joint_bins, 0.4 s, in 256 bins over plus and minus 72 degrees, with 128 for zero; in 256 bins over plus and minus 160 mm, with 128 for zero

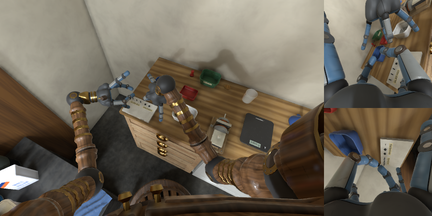R joints 42 9 -61 116 5 -94 -73, 640 -93 136, 42 12 -90, -11 99 8, 5, tips 0 -12 164, 134 0 167, 0 12 163, -138 0 165. L joints -1 15 10 83 78 -96 6, 668 36 196, 8 -98 -17, -100 -8 0, 23, tips 0 21 179, 146 0 157, 0 -21 179, -146 0 158. Torso joints 579. Base. Head -13 58. Camera 102 -14 910, 51 -12 -85, -22 -98 0

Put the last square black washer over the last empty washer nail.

106 154 134 100 152 110 143 0 128 128 128 128 128 128 128 128 128 128 128 128 128 128 128 128 128 128 128 30 128 128 128 128 128 128 128 128 128 128 128 128 128 128 128 128 128 128
